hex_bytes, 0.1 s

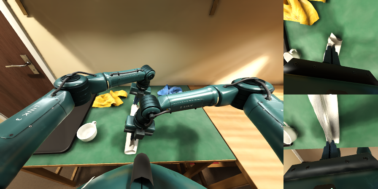R -36 428 212, -29 96 0, 96 29 0, 2. L -37 420 428, -31 95 1, 95 31 -1, 2. Base. Head 0 40. Camera 1310, 0 64 77, 100 0 0

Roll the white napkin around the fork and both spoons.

80084B81D81E7F8806FFF80284D8158177FD7FFFFF800800800800800
